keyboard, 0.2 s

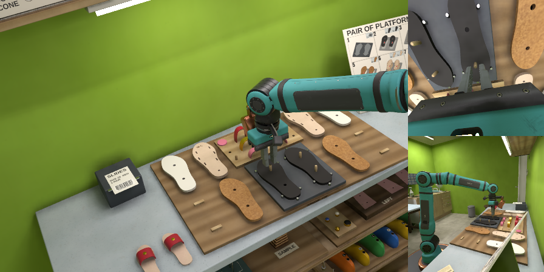R 85 853 1022, 0 100 0, -90 0 -43, 16. Camera 1746, -8 58 81, 99 13 0

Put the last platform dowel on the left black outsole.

> a25 r7 w20
